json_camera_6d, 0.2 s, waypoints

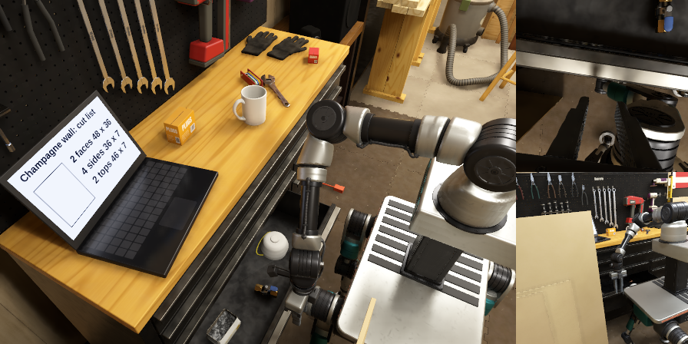R 125 425 1077, 3 74 68, 47 -61 64, 36. Camera 1699, 0 -70 -71
{"arm": {"position": [0.125, 0.425, 1.077], "rotation": [-0.881, -0.298, 0.368, 0.472, -0.608, 0.638], "gripper": 0.036}}

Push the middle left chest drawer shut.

{"arm": {"position": [0.118, 0.454, 1.099], "rotation": [-0.884, -0.310, 0.351, 0.468, -0.587, 0.660], "gripper": 0.036}}
